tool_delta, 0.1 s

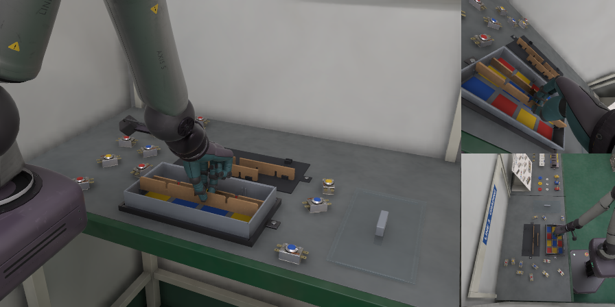R -48 451 766, 7 100 2, 38 -5 92, 0, tips 15 39 124, 24 54 126, 7 53 126, -10 43 56, -22 42 52. Camera 501, 0 43 90, 100 0 0

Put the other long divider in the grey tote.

R500500503t501510497i499496499m500495498r500500500l500500500
